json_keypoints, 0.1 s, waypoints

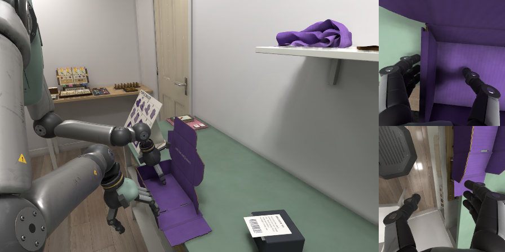R 279 -200 88, 34 -3 -94, 94 -7 34, 89, tips 0 -55 145, 23 53 146, 0 53 147, -23 53 147. L 471 74 24, 30 4 -95, -9 -99 -7, 85, tips 0 52 145, 23 -50 147, 0 -50 147, -23 -50 147. Base. Camera 133 -746 591, 48 80 -36, 85 -52 -1
{"right": {"points": [238.7, -196.0, 201.1, 227.9, -195.5, 69.6, 330.6, -203.5, 106.8], "thumb": [0.0, -54.5, 145.0], "index": [23.0, 52.6, 146.3], "middle": [0.0, 52.6, 146.7], "ring": [-23.0, 52.9, 146.7]}, "left": {"points": [434.4, 68.3, 138.3, 466.1, 21.7, 20.1, 475.2, 125.5, 27.9], "thumb": [0.0, 52.4, 144.6], "index": [23.0, -49.9, 146.8], "middle": [0.0, -49.8, 146.5], "ring": [-23.0, -49.6, 146.7]}, "base": [0.0, 0.0, 0.000]}

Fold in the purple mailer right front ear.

{"right": {"points": [239.8, -195.7, 201.5, 228.7, -195.4, 70.1, 331.4, -203.0, 106.9], "thumb": [0.0, -54.9, 144.9], "index": [23.0, 52.2, 146.8], "middle": [0.0, 53.0, 146.7], "ring": [-23.0, 53.2, 146.6]}, "left": {"points": [434.3, 66.5, 124.9, 466.3, 26.4, 5.2, 474.4, 126.7, 16.6], "thumb": [0.0, 48.8, 146.0], "index": [23.0, -50.3, 146.8], "middle": [0.0, -50.2, 146.5], "ring": [-23.0, -50.3, 146.6]}}
